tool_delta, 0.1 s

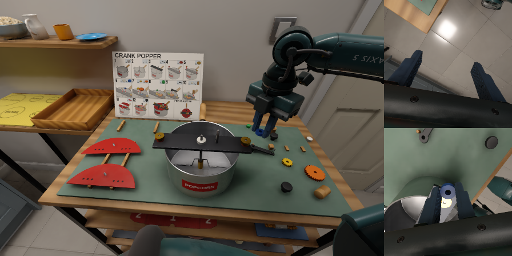R 189 287 327, 1 100 0, 58 0 -82, 23. L -427 280 160, 1 100 0, 31 0 -95, 78. Base. Head -13 41. Camera 1313, 0 65 76, 100 0 0

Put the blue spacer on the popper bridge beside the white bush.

R460477474500500491477 L500500500 B500500500 E501500
